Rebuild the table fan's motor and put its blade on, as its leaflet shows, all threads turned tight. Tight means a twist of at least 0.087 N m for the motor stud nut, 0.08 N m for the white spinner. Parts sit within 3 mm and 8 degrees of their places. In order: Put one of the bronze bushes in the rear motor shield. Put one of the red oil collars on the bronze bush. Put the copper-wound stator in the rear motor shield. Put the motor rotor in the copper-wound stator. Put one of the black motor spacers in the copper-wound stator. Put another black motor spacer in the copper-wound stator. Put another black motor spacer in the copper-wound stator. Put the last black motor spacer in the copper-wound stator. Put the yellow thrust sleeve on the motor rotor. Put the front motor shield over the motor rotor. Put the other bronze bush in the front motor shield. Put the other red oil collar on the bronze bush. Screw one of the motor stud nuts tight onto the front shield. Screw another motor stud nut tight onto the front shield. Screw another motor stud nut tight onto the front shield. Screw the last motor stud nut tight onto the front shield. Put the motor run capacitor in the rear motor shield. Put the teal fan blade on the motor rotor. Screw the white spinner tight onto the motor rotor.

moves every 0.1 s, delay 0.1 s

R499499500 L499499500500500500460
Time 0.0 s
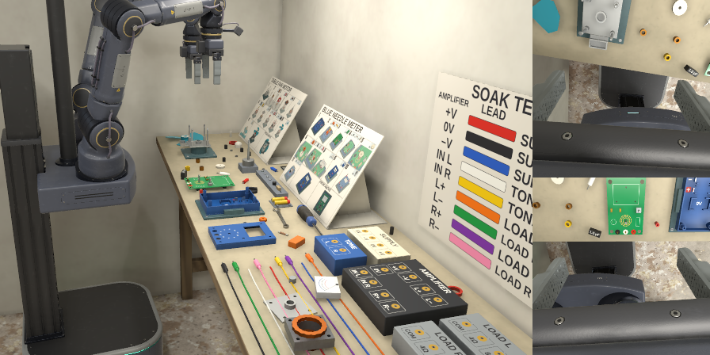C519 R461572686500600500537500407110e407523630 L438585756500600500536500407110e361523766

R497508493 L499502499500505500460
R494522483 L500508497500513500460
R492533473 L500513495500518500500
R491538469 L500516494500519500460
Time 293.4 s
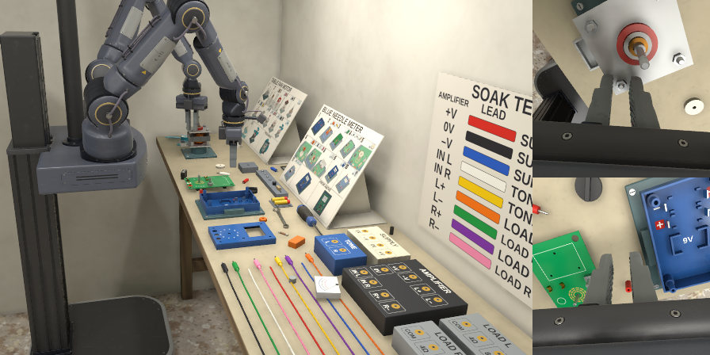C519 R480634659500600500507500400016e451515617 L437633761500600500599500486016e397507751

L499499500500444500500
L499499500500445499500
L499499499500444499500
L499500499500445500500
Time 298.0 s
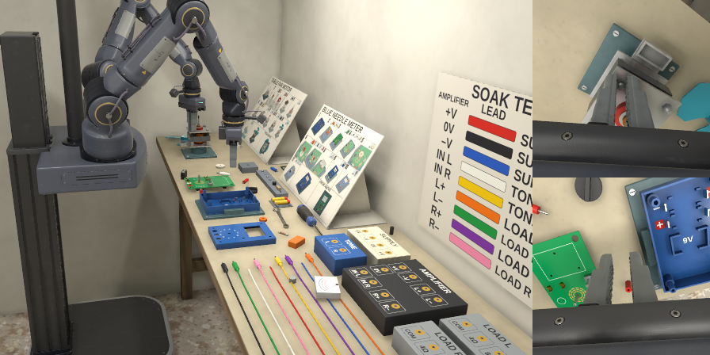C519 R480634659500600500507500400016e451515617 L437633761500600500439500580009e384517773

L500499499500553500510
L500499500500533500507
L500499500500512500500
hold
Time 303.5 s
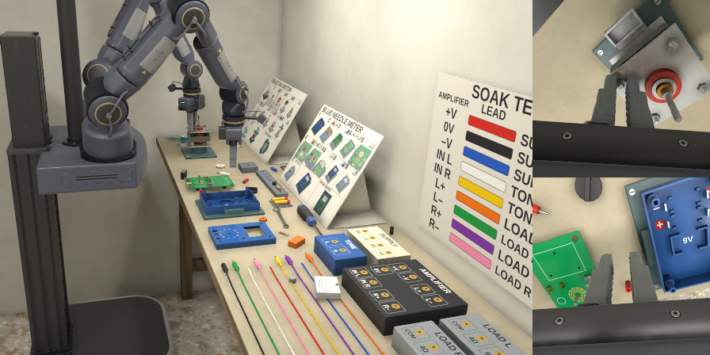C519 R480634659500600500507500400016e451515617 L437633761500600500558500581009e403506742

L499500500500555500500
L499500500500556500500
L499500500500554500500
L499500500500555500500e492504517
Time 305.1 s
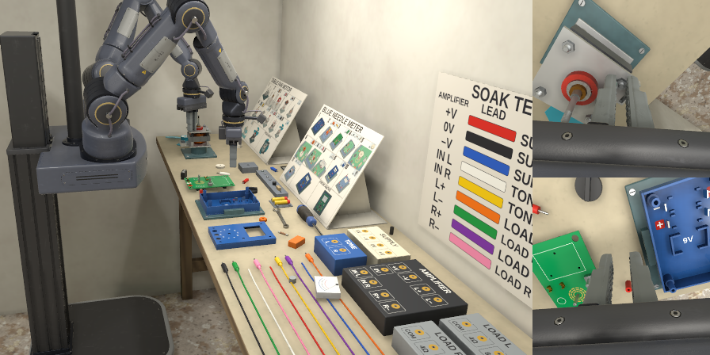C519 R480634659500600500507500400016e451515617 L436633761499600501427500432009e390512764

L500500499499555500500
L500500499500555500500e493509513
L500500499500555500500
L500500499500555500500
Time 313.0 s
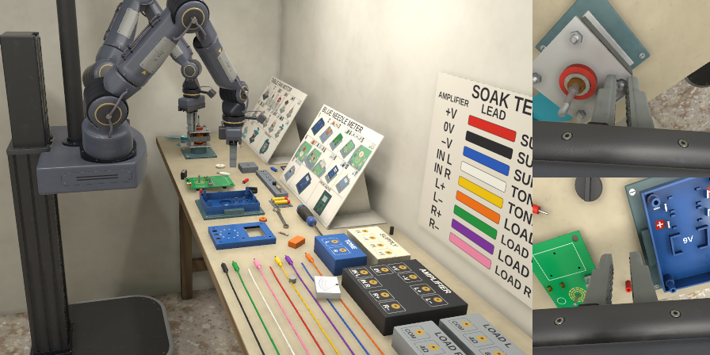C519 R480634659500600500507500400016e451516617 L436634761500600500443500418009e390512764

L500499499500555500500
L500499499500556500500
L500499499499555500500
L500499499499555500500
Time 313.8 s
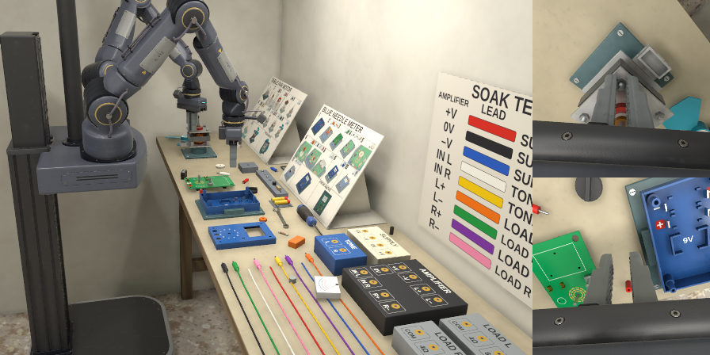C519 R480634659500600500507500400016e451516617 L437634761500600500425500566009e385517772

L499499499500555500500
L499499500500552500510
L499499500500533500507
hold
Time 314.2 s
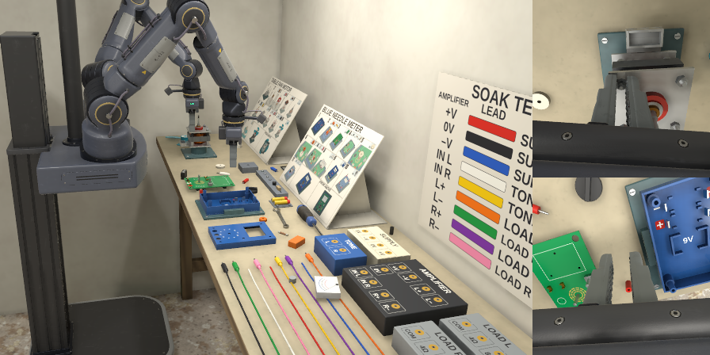C519 R480634659500600500507500400016e451515617 L437634761500600501492499600009e382520777

hold
hold
hold
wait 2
L499499499500478500500
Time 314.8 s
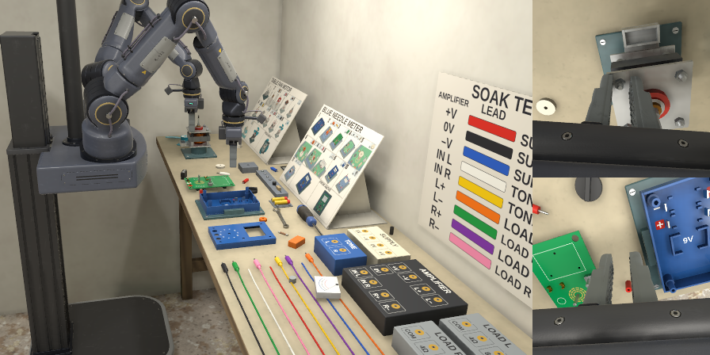C519 R480634659500600500507500400016e451515617 L437634761500600501496499600016e382521777

L499499499500457500500
L500499499500449500500
L500499499500448500500
L499499499500447499500
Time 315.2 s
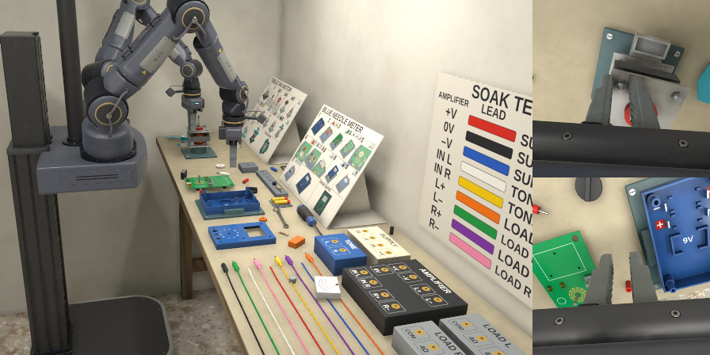C519 R480634659500600500507500400016e451515617 L437634761500600500448500585016e384519775

L499499499500447499500
L499499499500447500500
L499499500500448500500
L499500500500449500500
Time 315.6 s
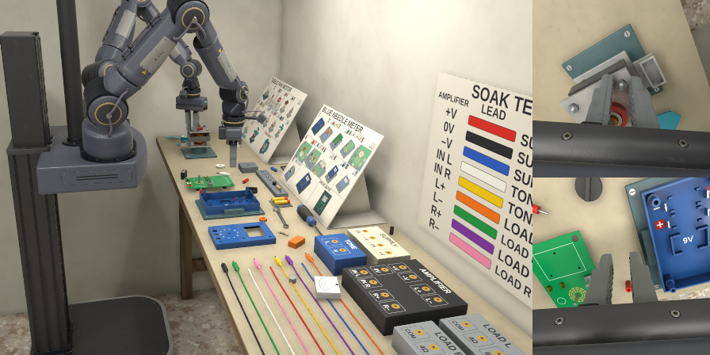C519 R480634659500600500507500400016e451515617 L437633761500600500402500522016e386515770

L499500499500449500500
L500499499500448500500e505497493
L499499499500449500500
L499499500500447500500
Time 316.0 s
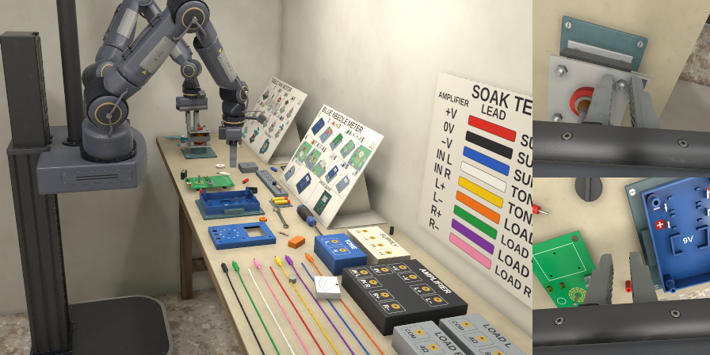C519 R480634659500600500507500400016e451515617 L437634761500600500415500448016e388513767

L499499499500447500500
L499499499500448500500
L499499499500452500500
L499499500500471500500
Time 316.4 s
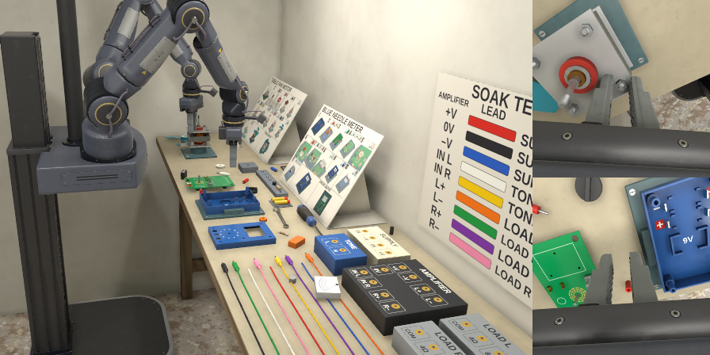C519 R480634659500600500507500400016e451515617 L437633761500600500478500402016e391511762

L499500500500489500500
hold
L500499499500501500484
hold
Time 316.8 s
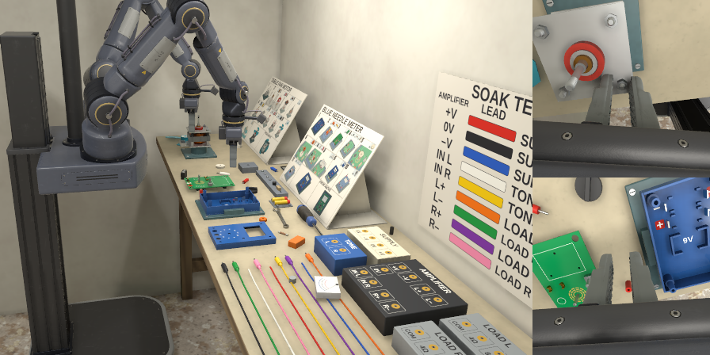C519 R480634659500600500507500400016e451516617 L436634761500600500505500400016e392510761

hold
hold
hold
hold
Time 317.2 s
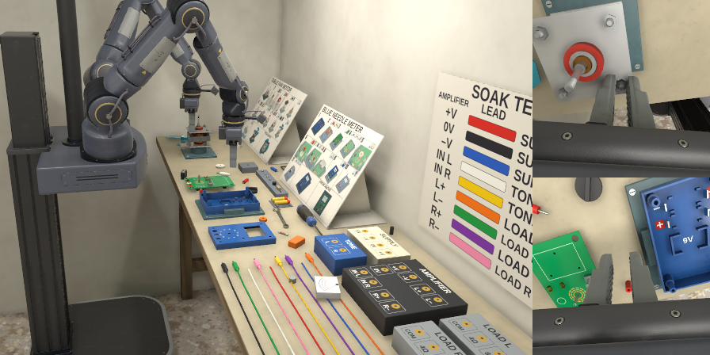C519 R480634659500600500507500400016e451516617 L437633761500600500504500400010e392510761

hold
hold
L499500500500522500500
L499500500500544500500
L499500500500552500500
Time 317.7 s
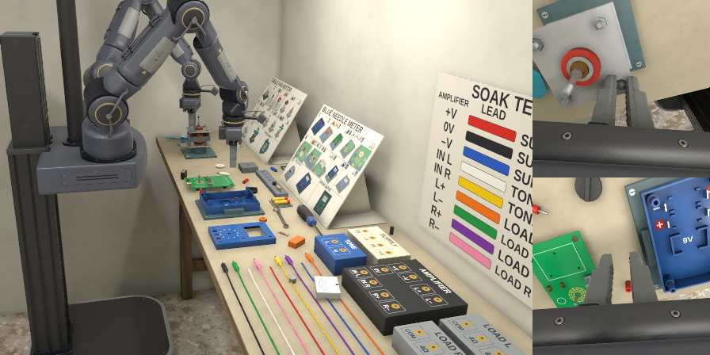C519 R480634659500600500507500400016e451516617 L437633761500600500482500402009e391511762

L499500500500553500500
L499500500500553500500
L499499500500553500500
L499499500500553500500
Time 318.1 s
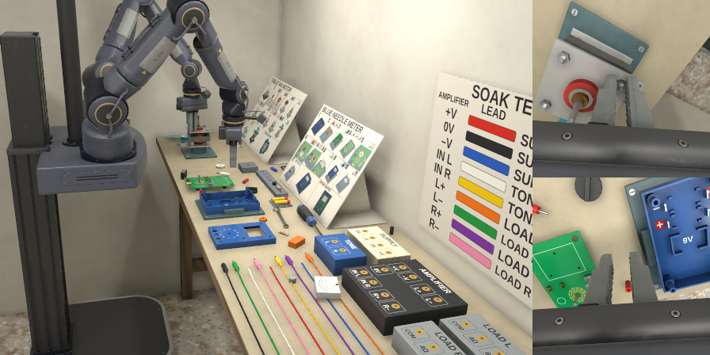C519 R480634659500600500507500400016e451516617 L437633761500600500417500444009e389513766

L499499500500553500500
L499499500500553500500e494508512
L500499500500554499500
L500499500500553499500
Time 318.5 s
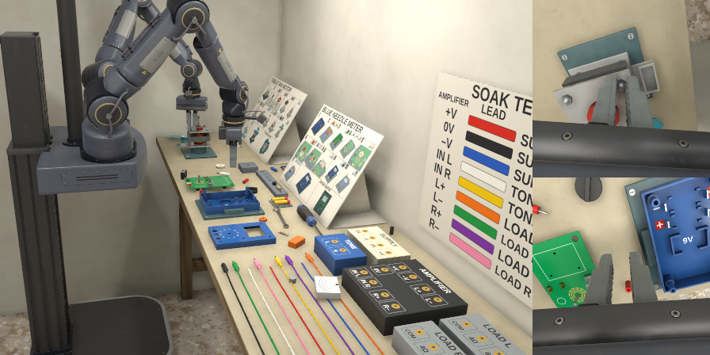C519 R480634659500600500507500400016e451516617 L436634761500600500402500521009e386515770

L500499500500553500500
L500499500500553500500
L500499500500549499500
L500499500500531499500
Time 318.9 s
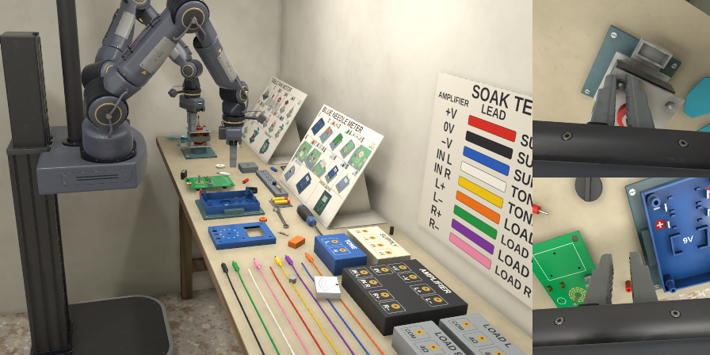C519 R480634659500600500507500400016e451516617 L436634761500600500445500584010e384518774

hold
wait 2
L499499499500500500510
L499499499500500500506
hold
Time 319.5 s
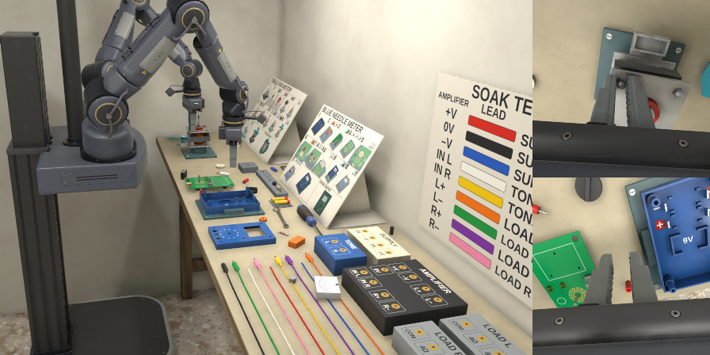C519 R480634659500600500507500400016e451516617 L437634761500600500462500592010e383519775

hold
hold
hold
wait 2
L499483500
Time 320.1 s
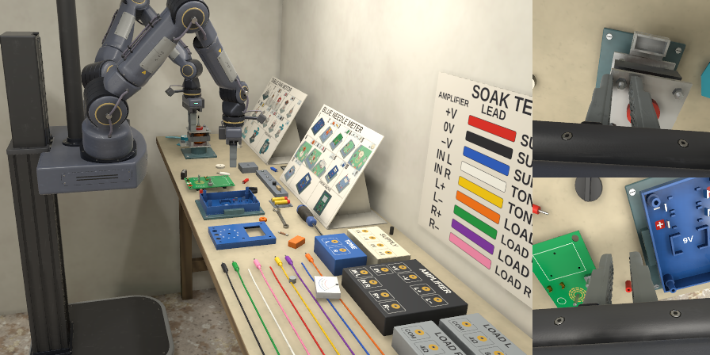C519 R480634659500600500507500400016e451516617 L437633761500600500462500592016e383519775

L499466499
L499456497
L499456492500502500532
L499473478500505500500
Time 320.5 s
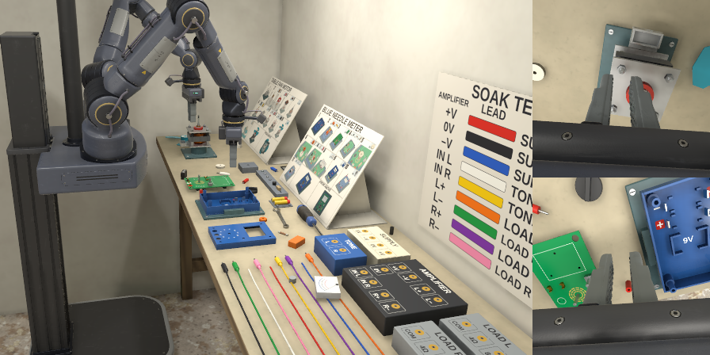C519 R480634659500600500507500400016e451516617 L437621761500600500462500592016e376513770

L498495463500507500500
L498512457500509500500
L498521456500509500500
L498525456500509500500e537517509
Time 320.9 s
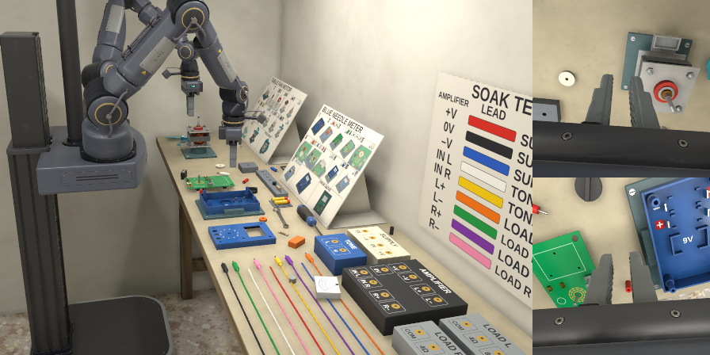C519 R480634659500600500507500400016e451516617 L436617747500600500471500596016e377510766

L499526456500509500500
L498525456500509500500
L498525457500509500500
L498526456500509500500
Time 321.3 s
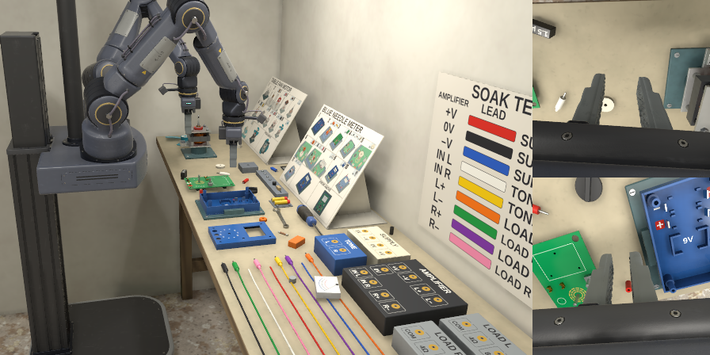C519 R480634659500600500507500400016e451515617 L437628728500600501484499599039e395517768

L498525457499509500500
L498523459499509500500
L498522461500509499500
L498517468500509499500
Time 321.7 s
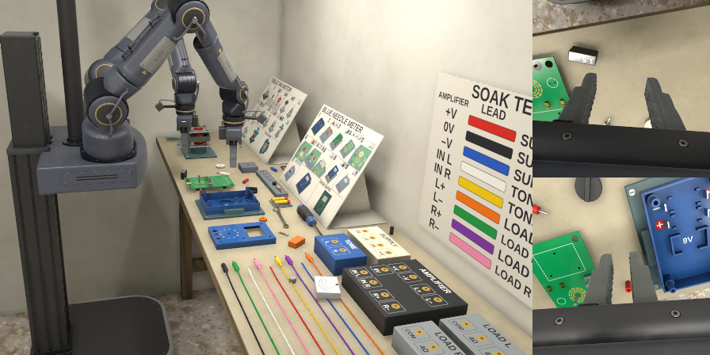C519 R480634659500600500507500400016e451515617 L436639710499600500498500600048e416526761

L498511477500509500500
L499506489
L500503497
hold
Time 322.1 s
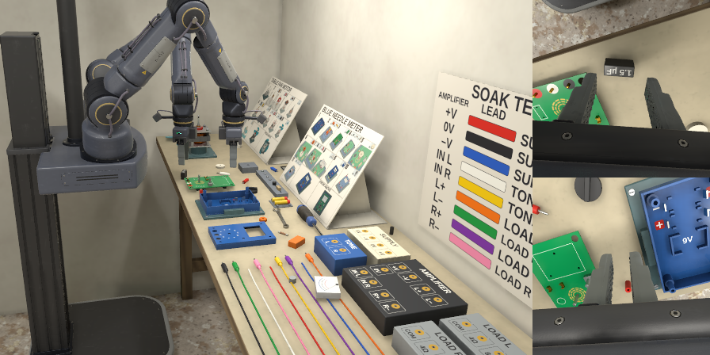C519 R480634659500600500507500400016e451515617 L436645699500600501510499600048e427531753

L499499500
hold
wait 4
L499500501
hold
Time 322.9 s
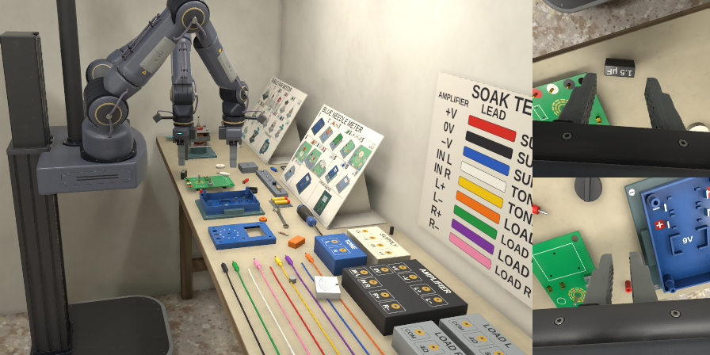C519 R480634659500600500507500400016e451515617 L436645699500600501510499600048e427531753

hold
hold
L499511499
L499523498e516519496
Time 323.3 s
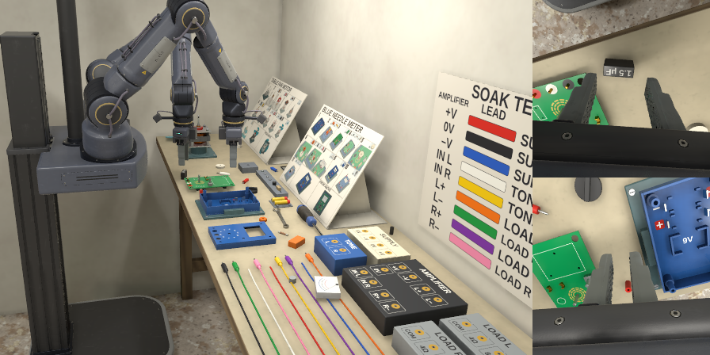C519 R480634659500600500507500400016e451515617 L436646700500600501510499600048e427531753

L499526498
L499520499
L498512500
hold
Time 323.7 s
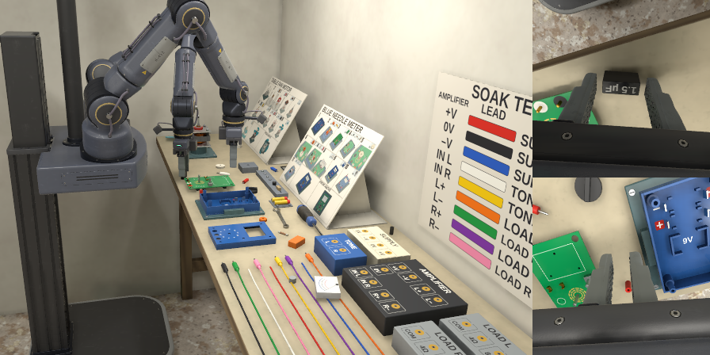C519 R480634659500600500507500400016e451515617 L436656699500600501510499600048e433539751

hold
L500499500499500500460
L500499499499500500460
L499499499500500500460
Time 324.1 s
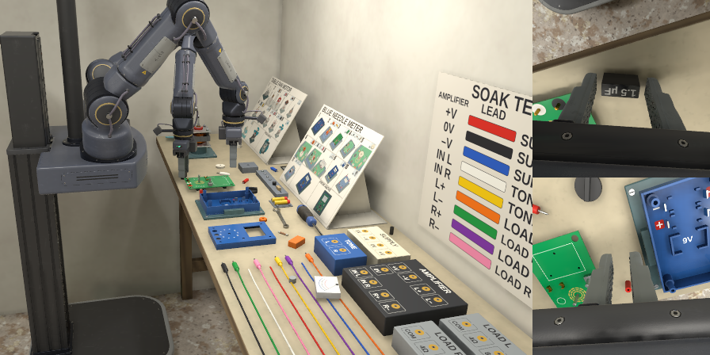C519 R480634659500600500507500400016e451515617 L436657699500600500510500600048e433540751

hold
hold
L499500501500500499463
hold
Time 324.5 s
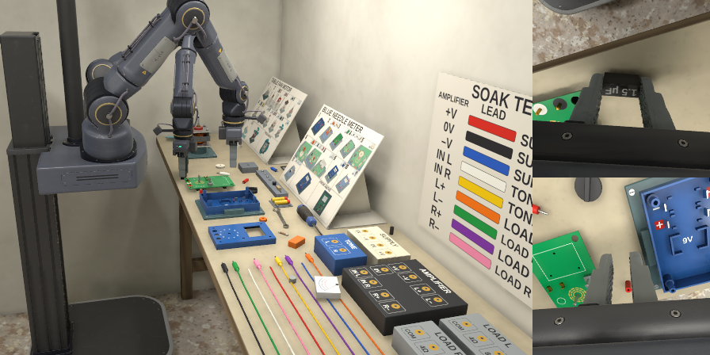C519 R480634659500600500507500400016e451515617 L436656699500600500510500600035e433540751

hold
hold
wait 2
L499482500
L499464500500499500500
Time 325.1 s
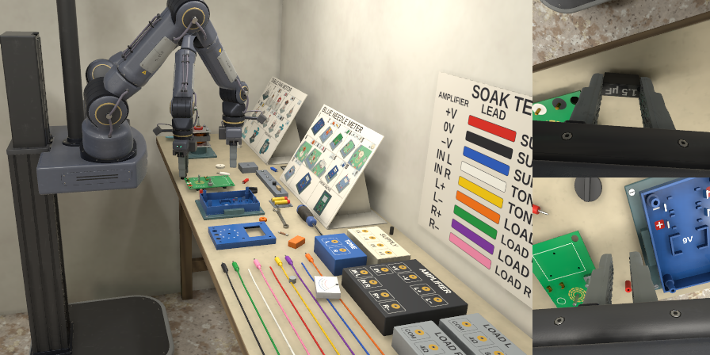C519 R480634659500600500507500400016e451515617 L436656699500600500510500600035e433540751

L498460503500496500500
L498466506500491501500
L498476508500486501500
L498484509500483500500
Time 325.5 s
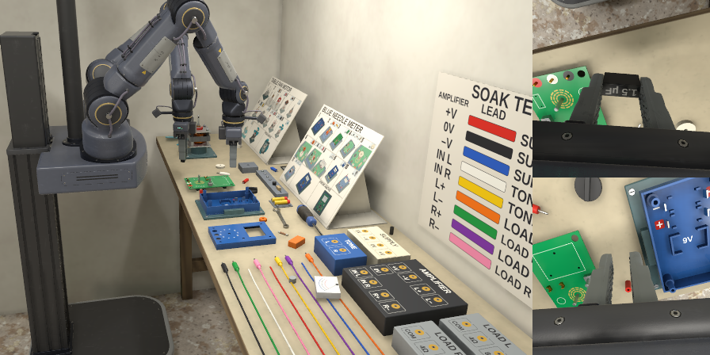C519 R480634659500600500507500400016e451515617 L436640701500600500500500600035e423528755

L498489509500481500500e487492507
L498491510500480500500
L498492512500481500500
L498492513500481500500
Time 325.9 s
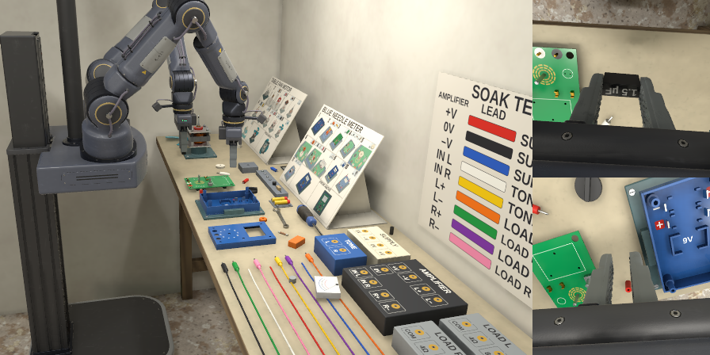C519 R480634659500600500507500400016e451515617 L435635705500600500471500596035e416523758

L498494513501481500500
L498495513501481500500
L497495513500481500500
L497495514500481500500
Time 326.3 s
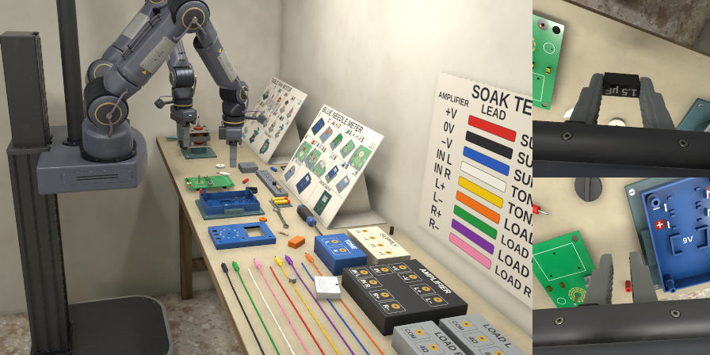C519 R480634659500600500507500400016e451515617 L435633711500600500445500583035e410519759

L497496514500482500500
L498496513500481500500
L498495513500481500500
L498495513500482500500
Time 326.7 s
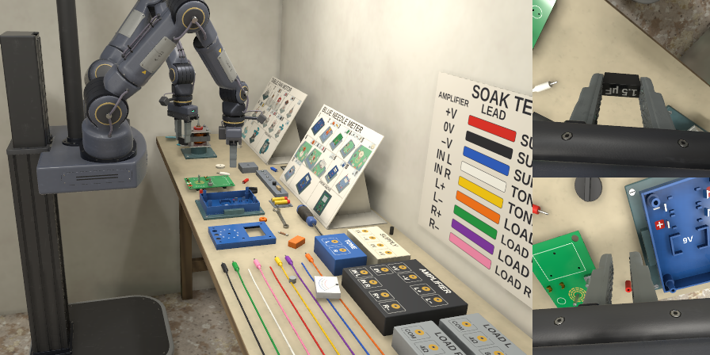C519 R480634659500600500507500400016e451515617 L434631717500600500423500564035e403515760

L497495514501481500500
L497495514501480500500
L498495513500481500500
L498496513500482500500
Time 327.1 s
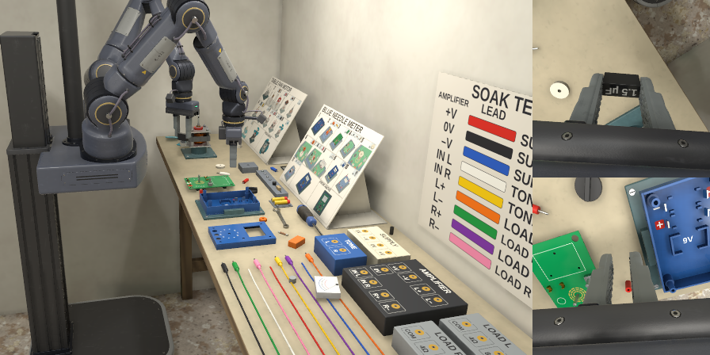C519 R480634659500600500507500400016e451515617 L433629723500600500408500539035e397512760

L498496514500481500500
L498495514500481500500
L497495514500481500500
L497495513500481500500
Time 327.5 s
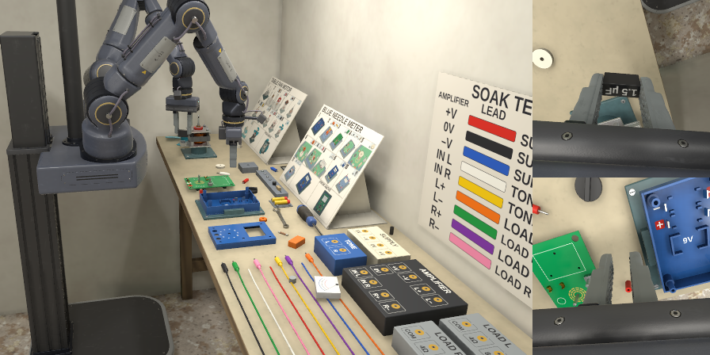C519 R480634659500600500507500400016e451515617 L432627729500600500401500511035e392510760

L498495513501481500500
L498495513501481500500
L498495514500481499500
L497495514500481499500
